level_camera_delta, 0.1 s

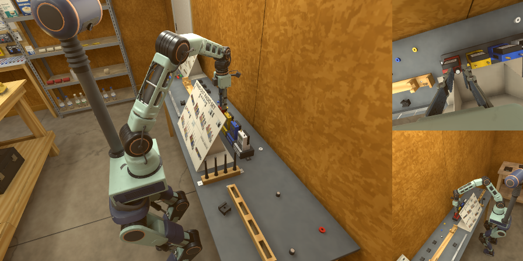R 97 593 989, 1 100 0, 28 0 -96, 25. Base. Camera 1590, -5 61 79, 100 9 0

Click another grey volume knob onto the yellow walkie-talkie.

R500497499500500500500 B500500500
